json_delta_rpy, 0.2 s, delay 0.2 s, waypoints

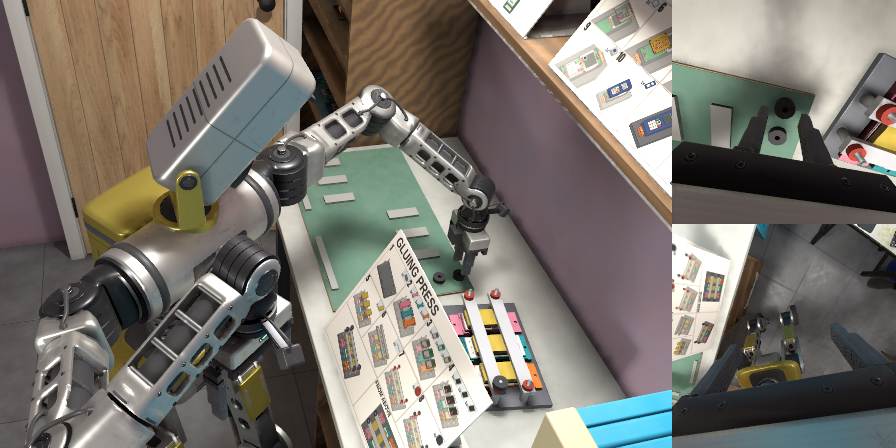R 307 -150 419, 0 0 -100, 0 -100 0, 110. L 284 594 58, 0 0 -100, 78 -63 0, 38. Base. Camera 710 -574 1211, -42 62 -66, 80 60 5

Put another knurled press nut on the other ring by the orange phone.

{"left": {"position": {"x": 0.7, "y": -1.9, "z": -21.0}, "rotation": {"roll": 0.1, "pitch": -0.1, "yaw": 0.8}}}
